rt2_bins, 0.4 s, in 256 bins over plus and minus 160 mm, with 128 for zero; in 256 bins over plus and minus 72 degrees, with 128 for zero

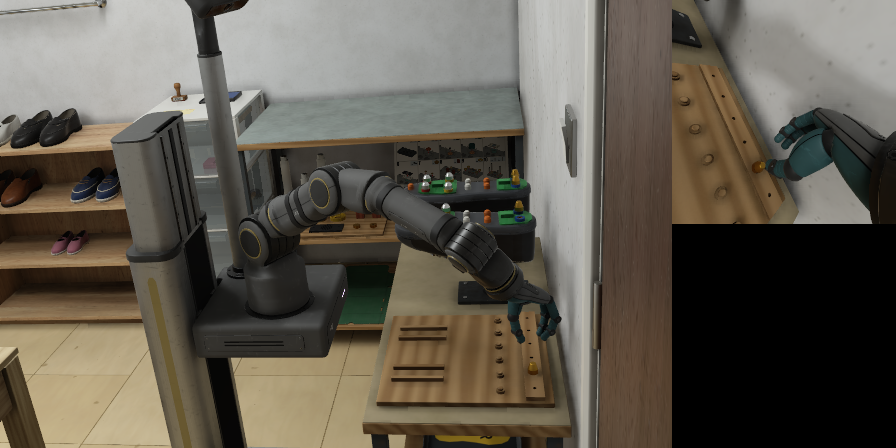R 572 -272 86, 0 0 -100, 92 40 0, 25, tips 13 21 104, 20 58 106, 5 58 105. Base. Camera 515 -1448 790, -20 90 -38, 98 17 -11

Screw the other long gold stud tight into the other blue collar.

0 128 125 119 128 128 129 176 128 128 128 128 128 128 128 128 128 128 128 128
